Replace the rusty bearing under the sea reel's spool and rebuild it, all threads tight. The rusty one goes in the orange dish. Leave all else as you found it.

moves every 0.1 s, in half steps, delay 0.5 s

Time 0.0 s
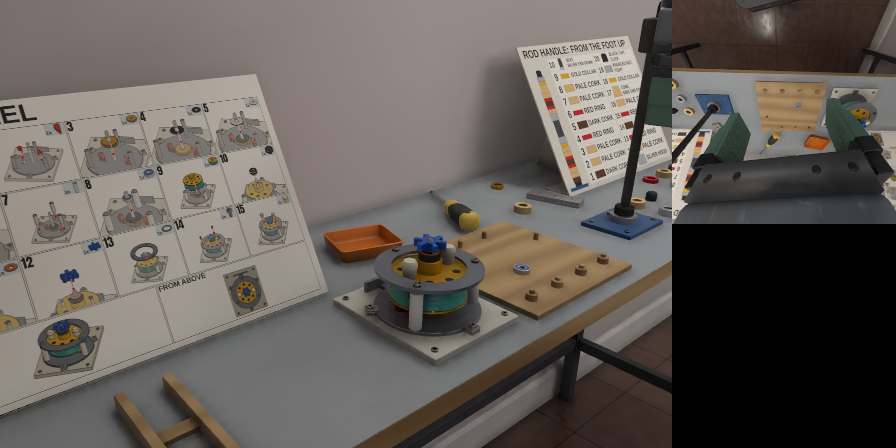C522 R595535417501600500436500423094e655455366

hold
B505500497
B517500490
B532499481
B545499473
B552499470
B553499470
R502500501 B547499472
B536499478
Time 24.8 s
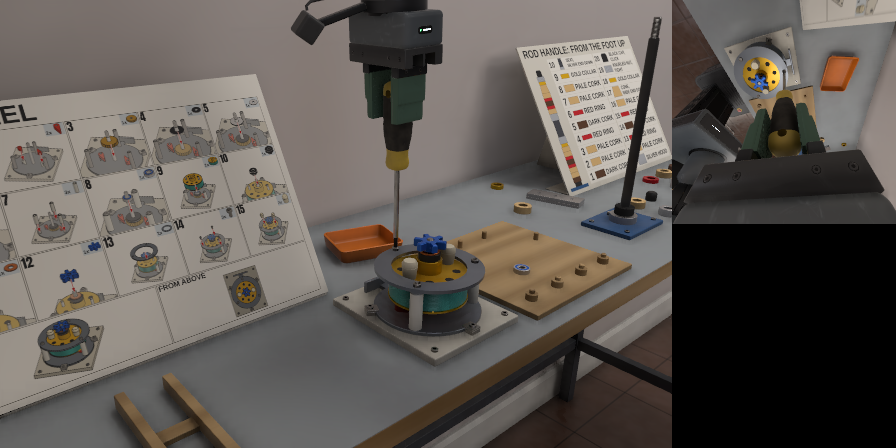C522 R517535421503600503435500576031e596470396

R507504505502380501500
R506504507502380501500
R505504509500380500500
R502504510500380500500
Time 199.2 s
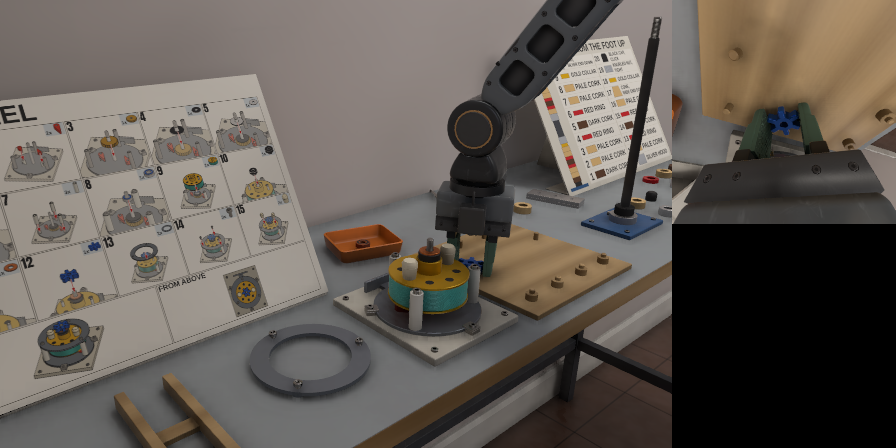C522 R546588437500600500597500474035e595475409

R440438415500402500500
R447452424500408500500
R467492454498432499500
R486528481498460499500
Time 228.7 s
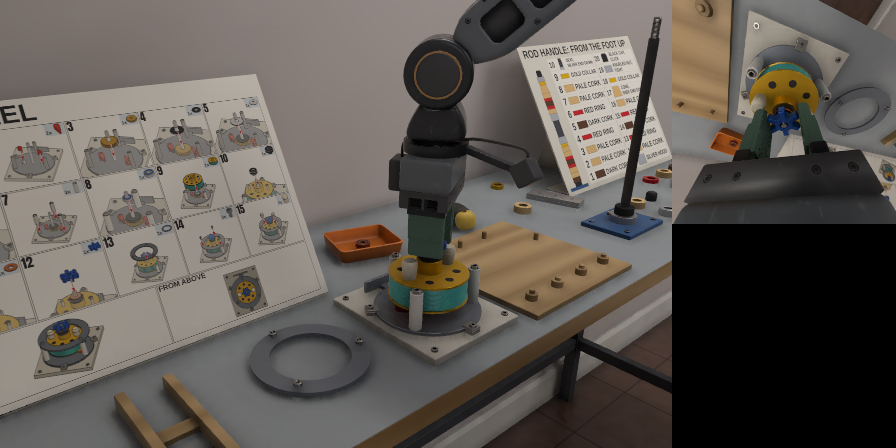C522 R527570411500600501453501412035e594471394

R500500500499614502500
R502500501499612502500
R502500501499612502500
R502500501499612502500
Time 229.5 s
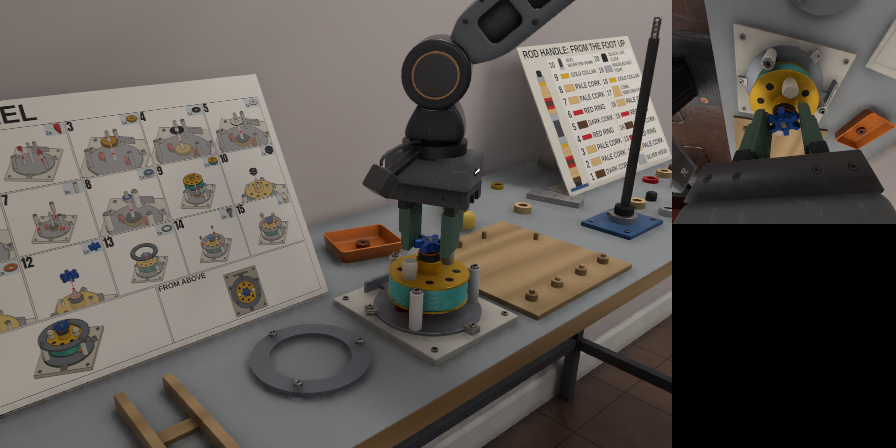C522 R527570411501600500425501566035e594471395

hold
hold
R500500500500502500510
R500500500500502500508
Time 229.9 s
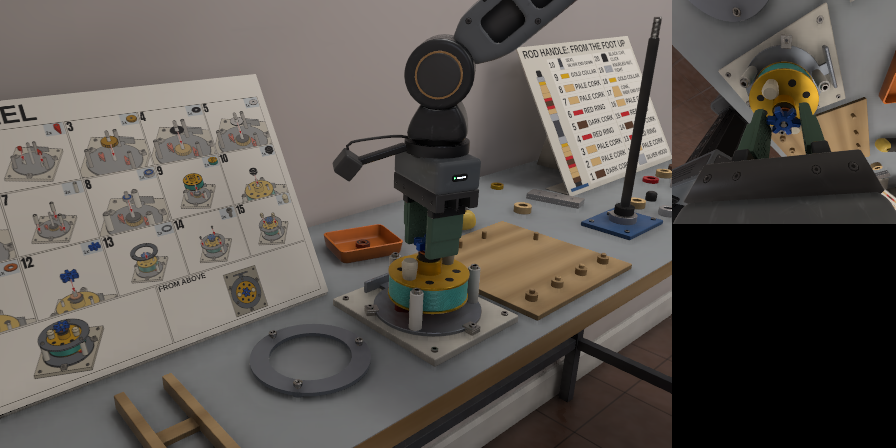C522 R527570411500600500464500593037e594471395

hold
hold
hold
hold
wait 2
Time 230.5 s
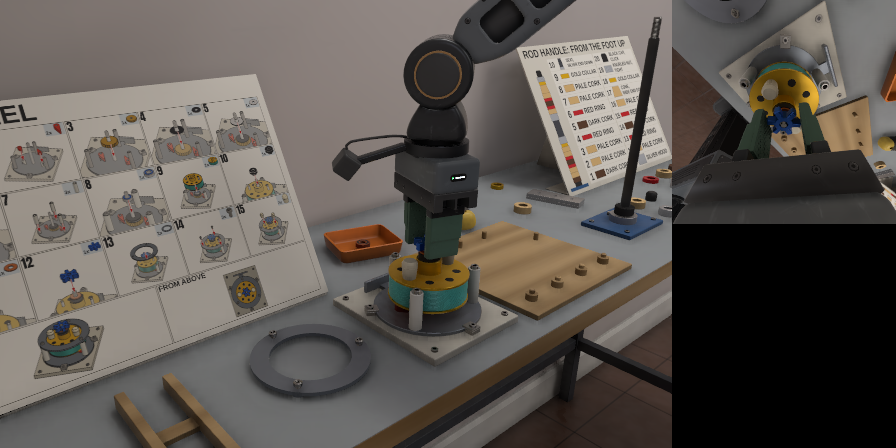C522 R527570411500600500466500594039e594471395

hold
R493476497500498500508
R481458488500496500500
R451480467500492500500
R422514448500490500500
R407532437500490500500
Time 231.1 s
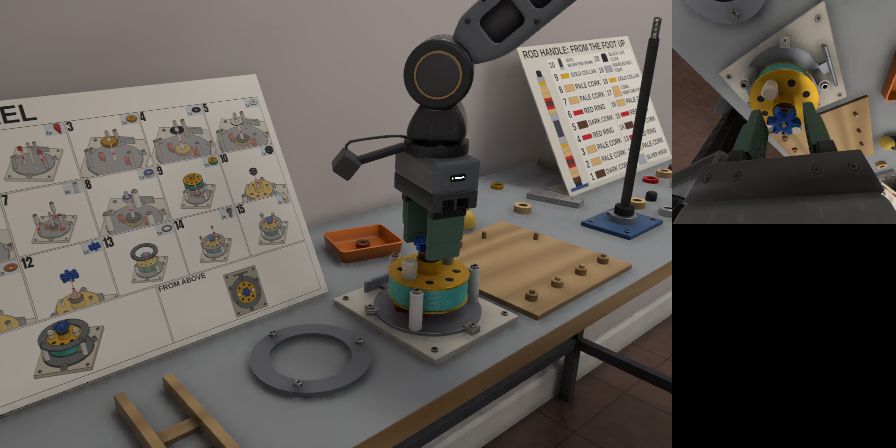C522 R527570411500600500466500594045e594471395

R406532435500488500500
R406534435500488500500
R412538440499488502500
R439548459499490502500
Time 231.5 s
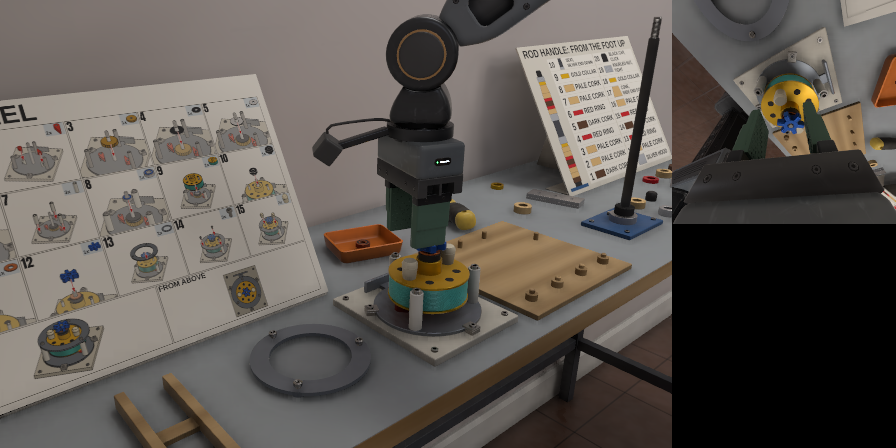C522 R517567404500600500461500592053e589475392

R467558480499494502500
R488556493
R496544498
R500526500
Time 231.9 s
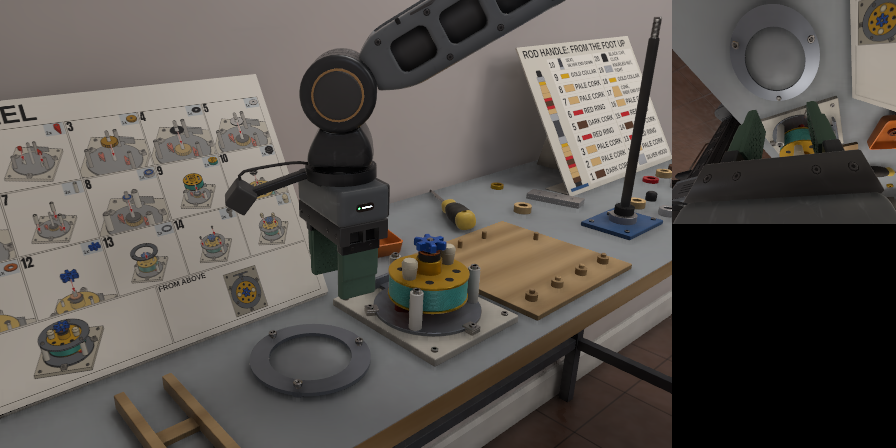C522 R497574391501600500453500589053e575492386

hold
hold
hold
hold
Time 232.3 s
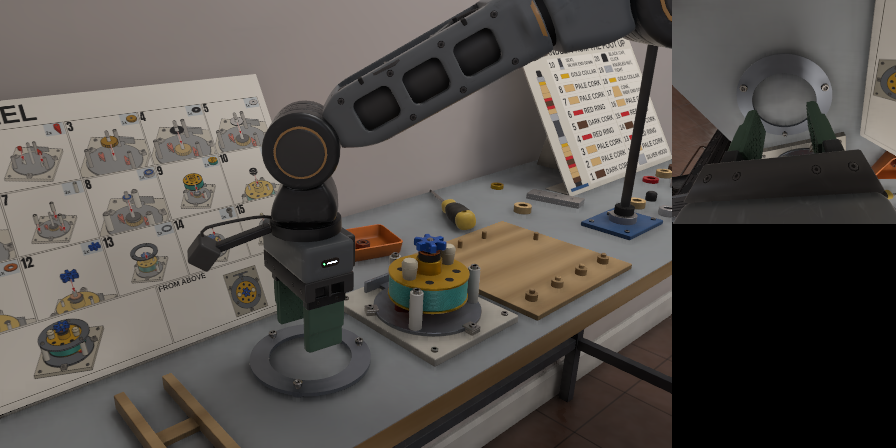C522 R493586388500600500451500587053e570501385

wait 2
R501510503
R503522503
R501524503
R500518500
R500510500
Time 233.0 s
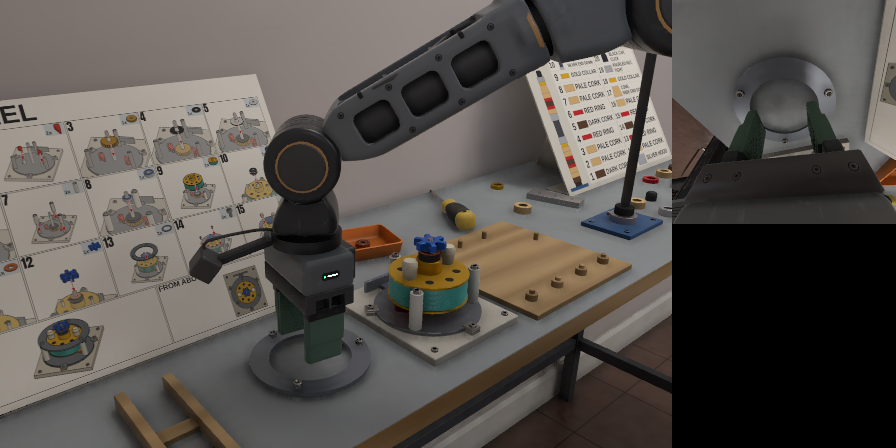C522 R493587388500600500451500587053e570502385

R500506500500500500511
hold
hold
hold
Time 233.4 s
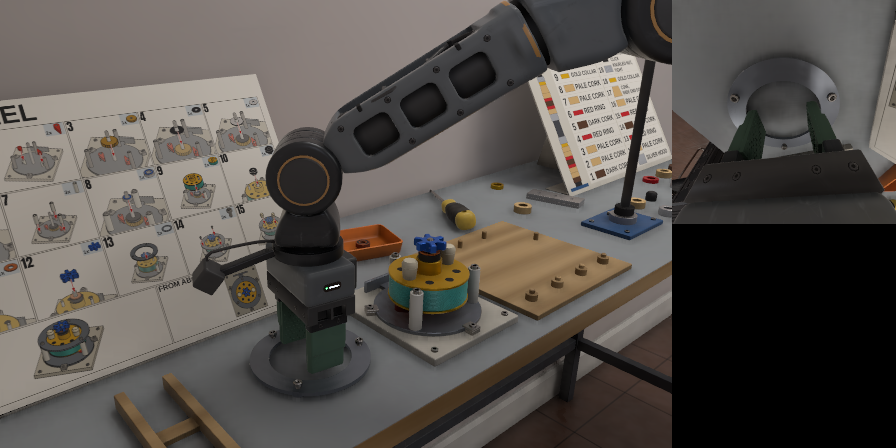C522 R493590388500600500451500587053e569503386

hold
hold
R500470500
R500442500
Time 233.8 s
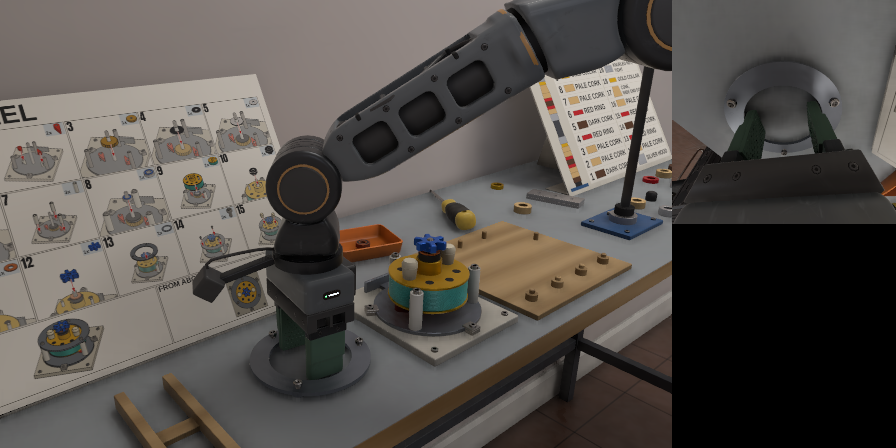C522 R493592388500600500451500587060e569504386

R502424501
R504420502
R515410511500504500500
R534410523500510500500
R562436543500514500500
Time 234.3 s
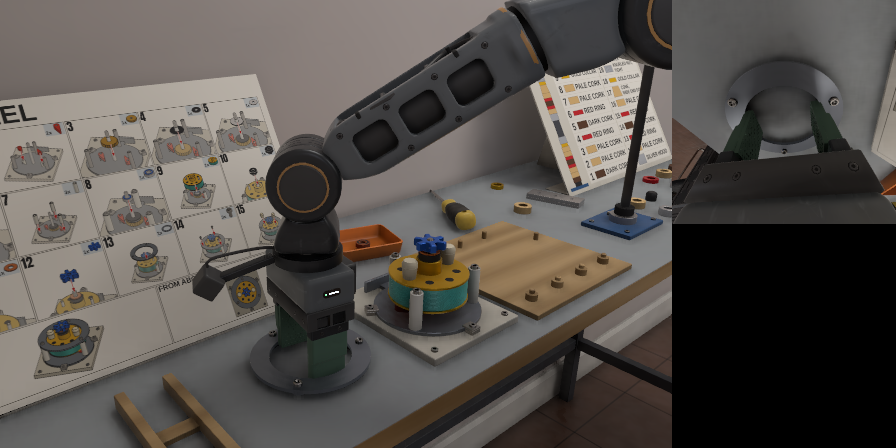C522 R493588388500600500451500587061e570501386

R588468560501514498500
R600488567501512498500
R600500567500512500500
R589520561500512500500
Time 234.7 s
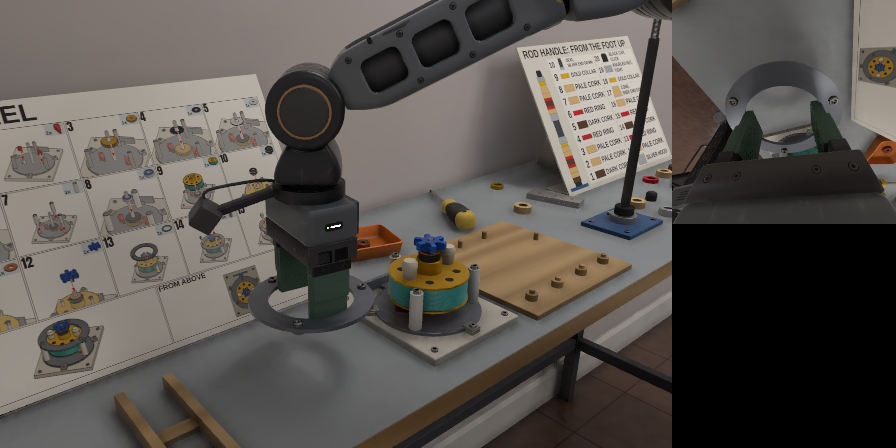C522 R495570390499600500453500588061e576489386

R574538550501512498500
R542548528
R515546511500504500500
R502530501
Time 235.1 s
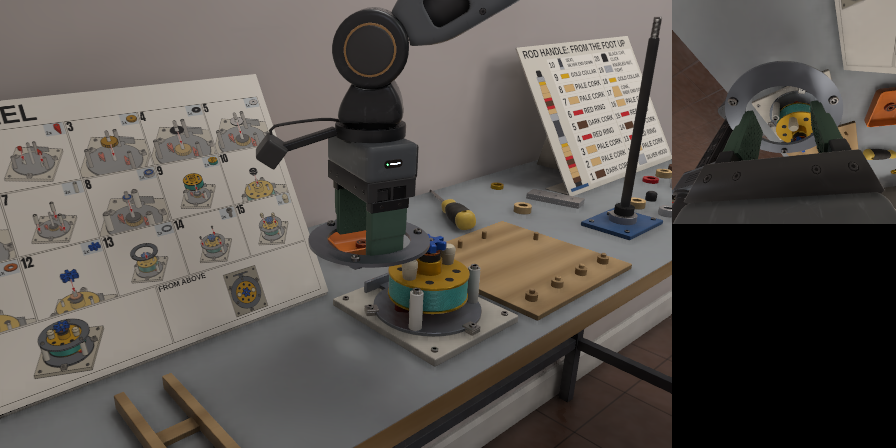C522 R514563403499600500462500593061e591473392

hold
hold
hold
hold
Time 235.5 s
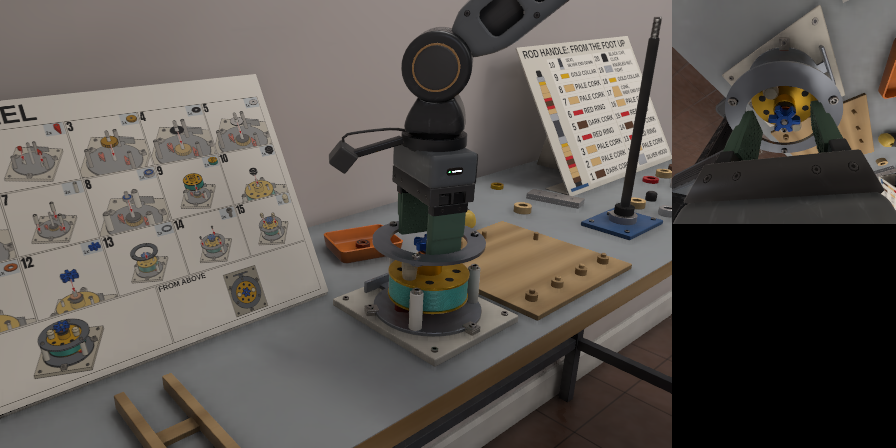C522 R527571411500600500469500595061e593472395

hold
hold
R500508500
R500516500
R500516500
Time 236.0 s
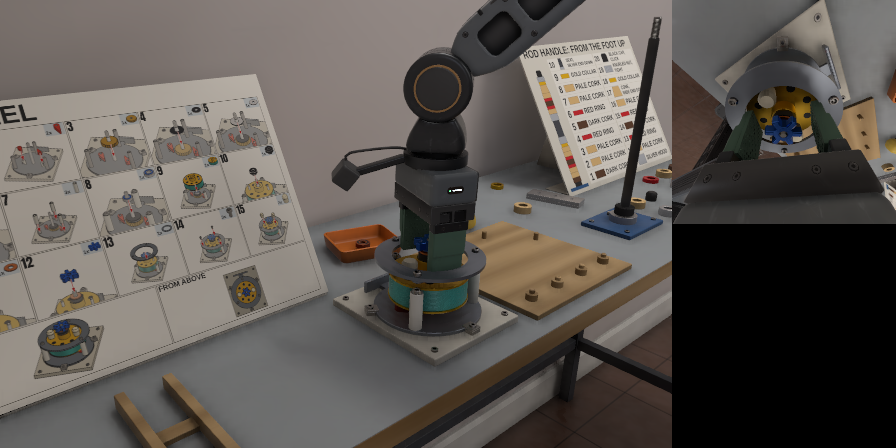C522 R527574411500600500469500595061e593472395

R500512500
R500506500
hold
hold
hold
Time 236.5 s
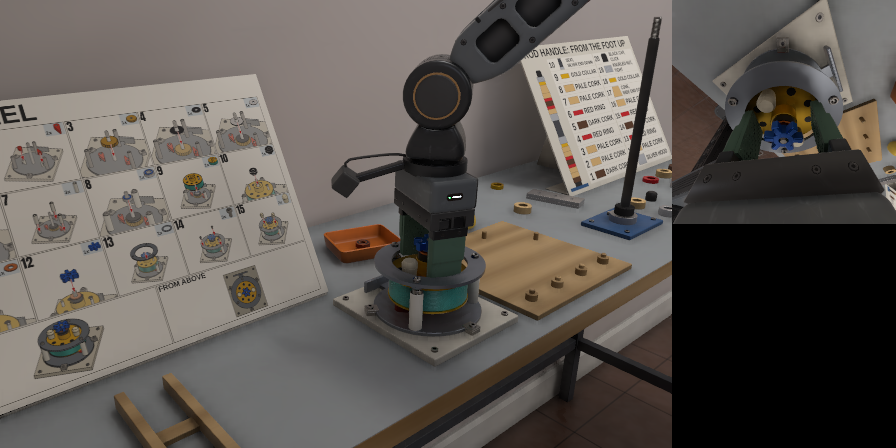C522 R527576411500600500469500595061e592473395

R500502500501500498490
R500502500501500498490
R500502500500500500490
hold
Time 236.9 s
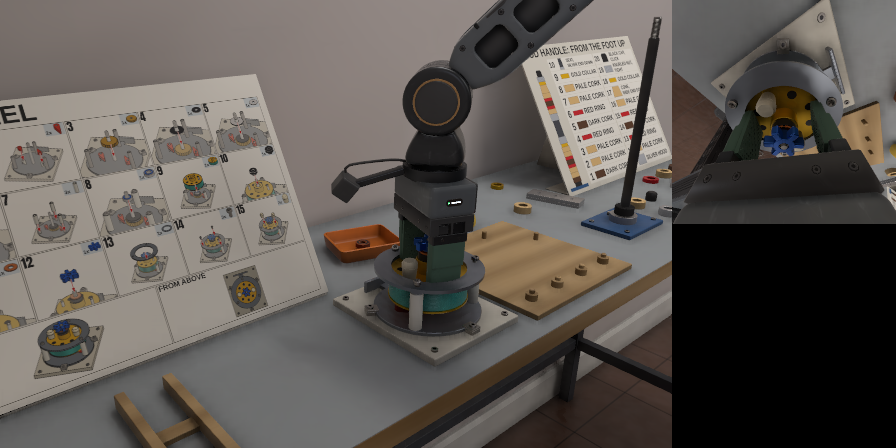C522 R527577411500600500469500595061e591474395

hold
hold
hold
hold
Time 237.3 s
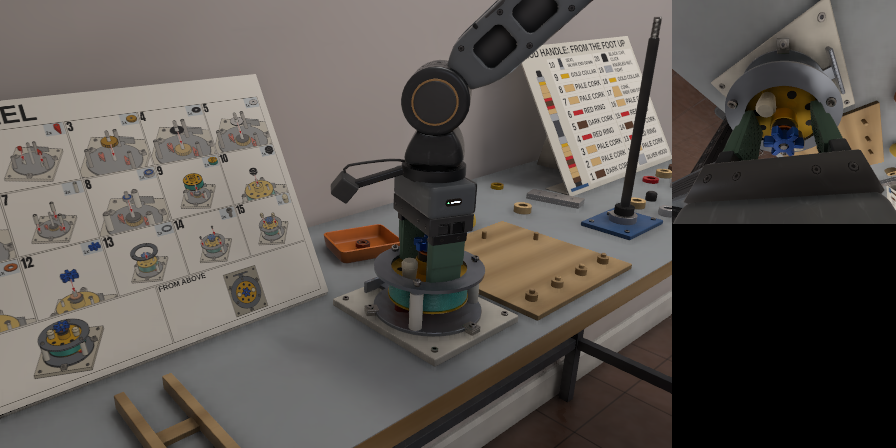C522 R527577411500600500469500595061e591474395

hold
hold
hold
hold
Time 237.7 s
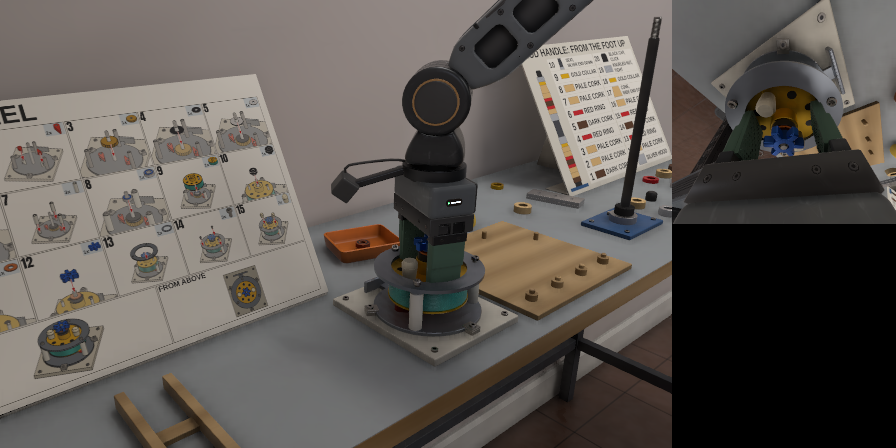C522 R527577411500600500470500595055e591474395

R500470500
R499440502500494500503
R503436508498462504500
R506450518495426507500
R511470535494406508500
R518488551492400508500
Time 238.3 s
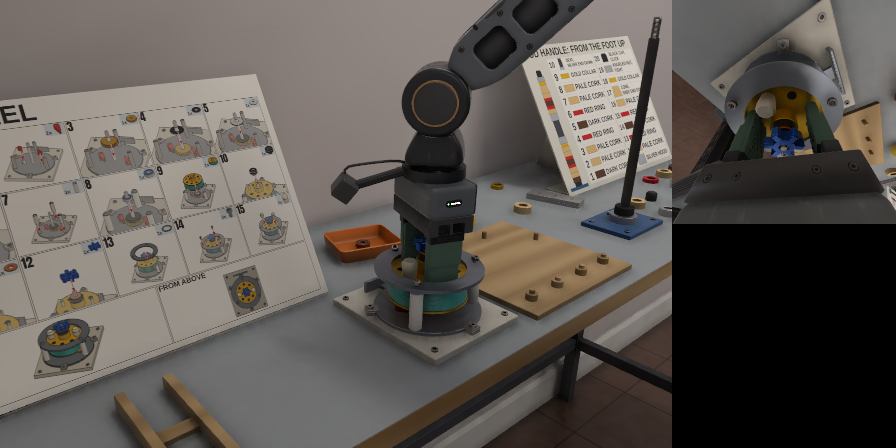C522 R527577411500600500469500595051e591474395

R521498559489398506500
R522498561490398504500
R525500560490398502500
R525500560489398500500
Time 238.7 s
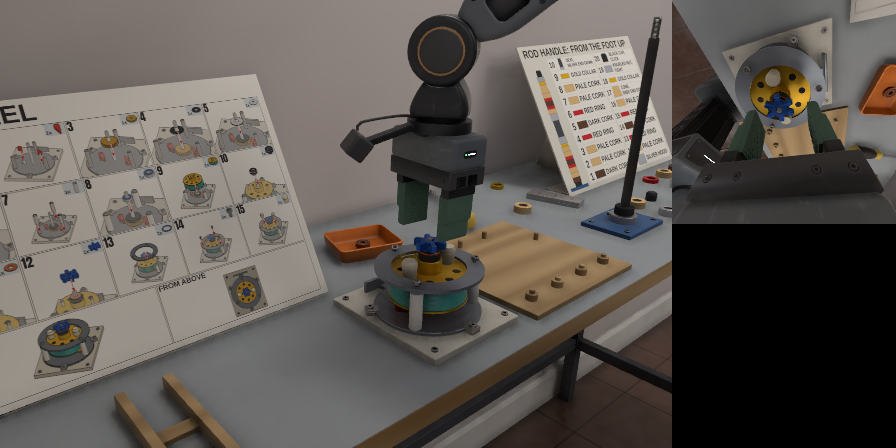C522 R528564415496600496430500571054e598468396

R526500563488396497500
R528500564489396495500
R528502564492398494500
R526500563493398491500
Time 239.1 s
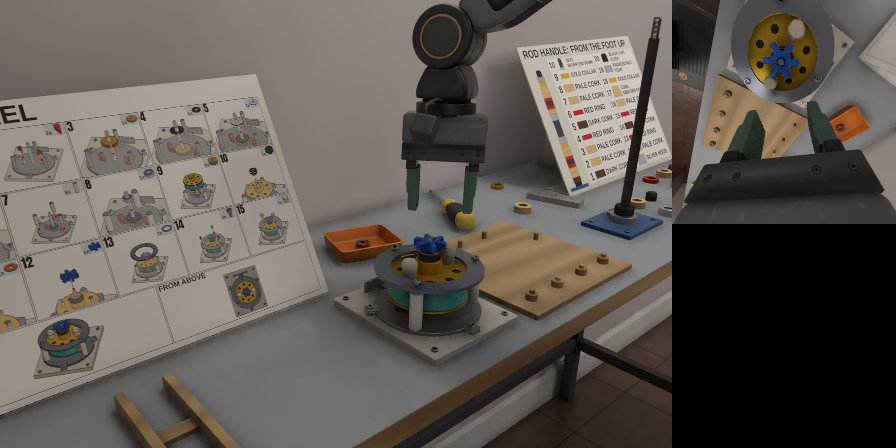C522 R534563428500599486400500502054e599470404

R527500565496398490500
R526500567496398490500
R525500569498398488500
R523500570501398487500
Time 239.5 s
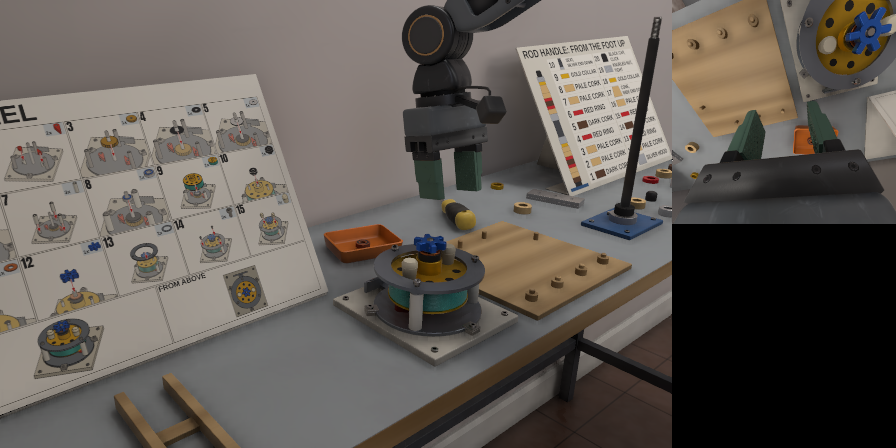C522 R540563442515597483427500432054e596475411

R523498570505398489500
R521498569506398490500
R521498569508396490500
R518500570510396491500
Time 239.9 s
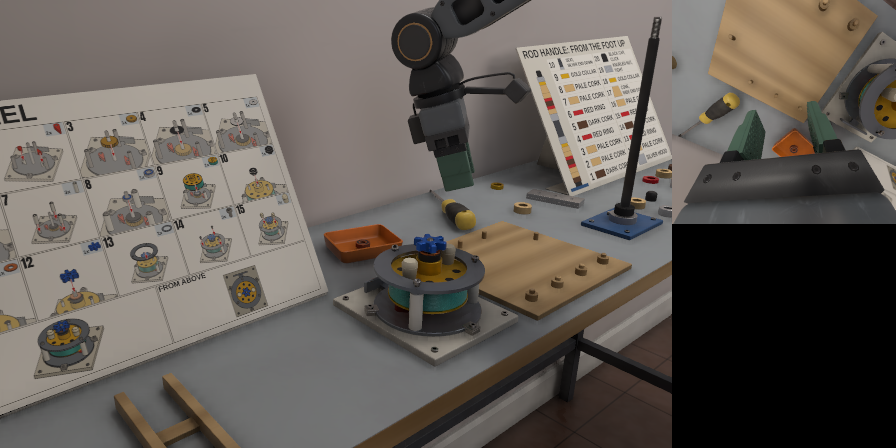C522 R545563456531595498495500400054e593479415

R515500567511398494500
R511504561512398496500
R505518545512400498500
R499536528511410500500
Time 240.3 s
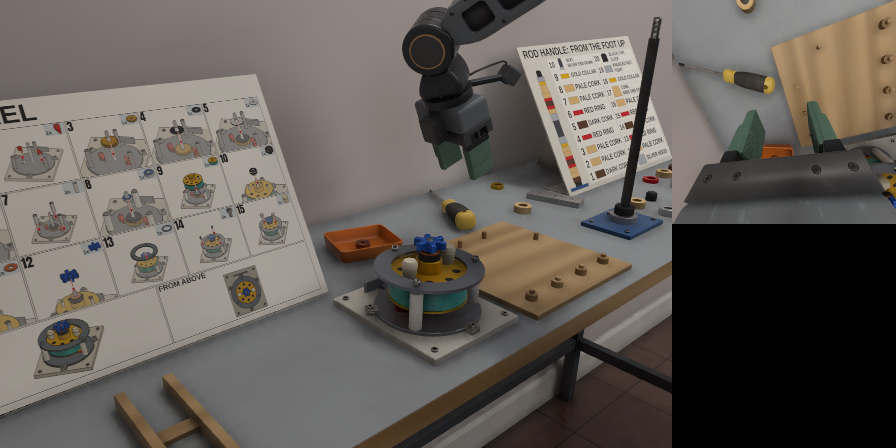C522 R550563470531592523559500419054e595478416

R497550512508446501500
R499558502504482502500
R499558497499496502500
R501548498
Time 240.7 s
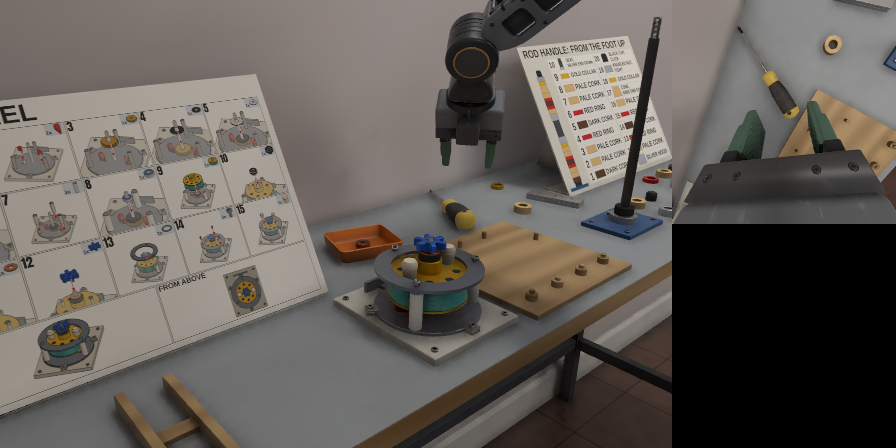C522 R553564484508588546599500483054e602473416

R501528498
hold
hold
R500500500
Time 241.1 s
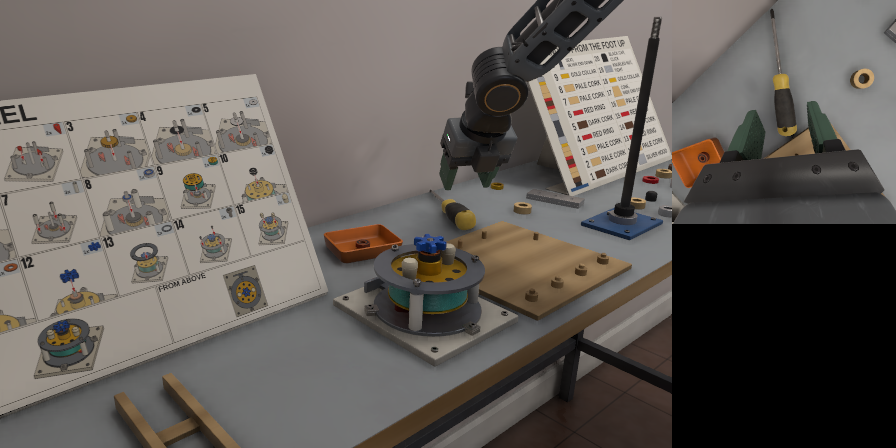C522 R553577486492587549599500517054e602475420

hold
hold
hold
R497504501500504500500
R493512501500506500500
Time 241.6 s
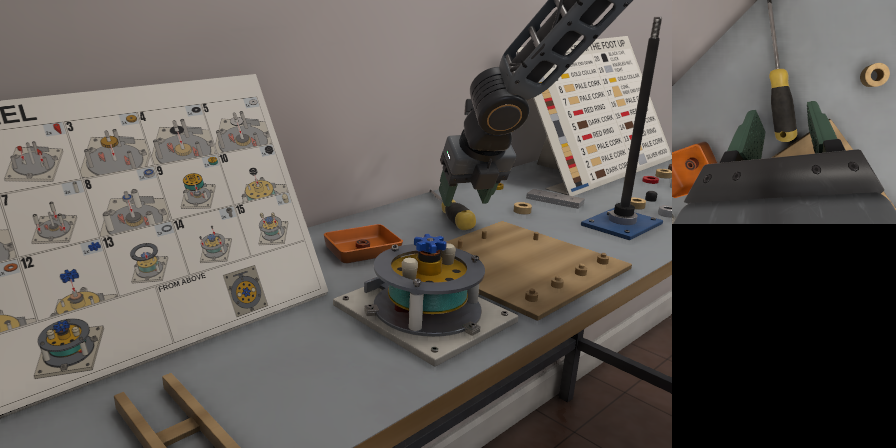C522 R553581486491587549599500517054e601477421

R496522500
R498528499
R500532500
R500530500
R500520500
hold
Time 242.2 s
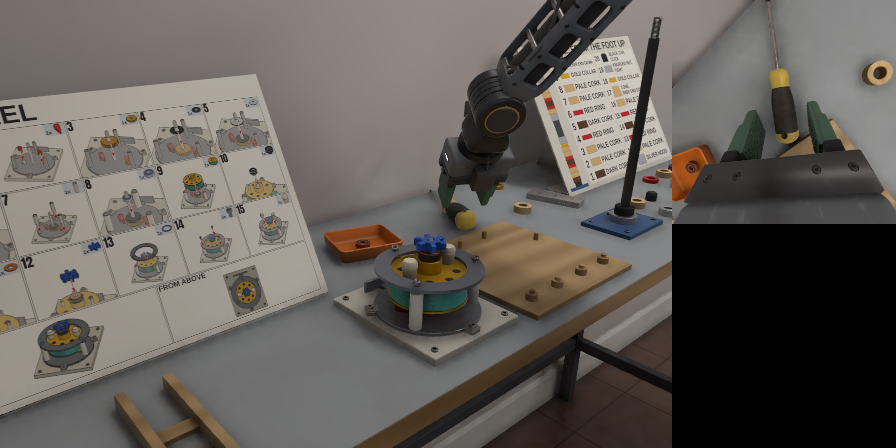C522 R552582486493587549599500515054e600478422

hold
R502500501500502500496
hold
R500500500500500500500
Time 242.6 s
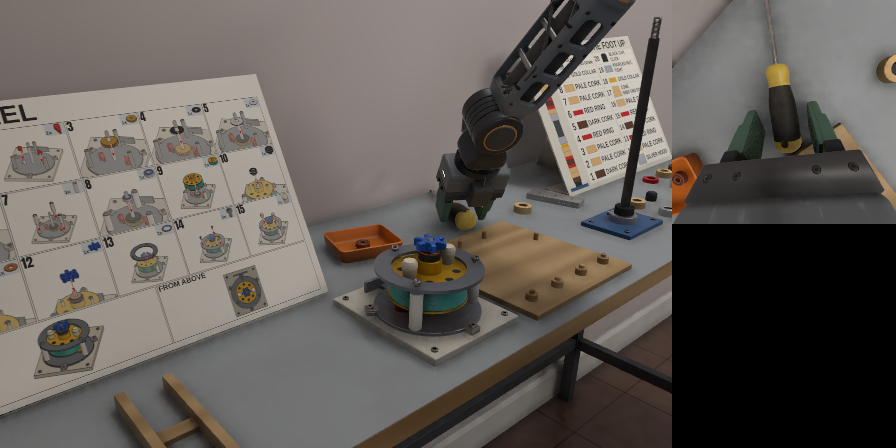C522 R552588486493587549599500514054e597482424

R500500500500500500496
R500500500500500500496
R500500500500500500496
R500500500500500500496
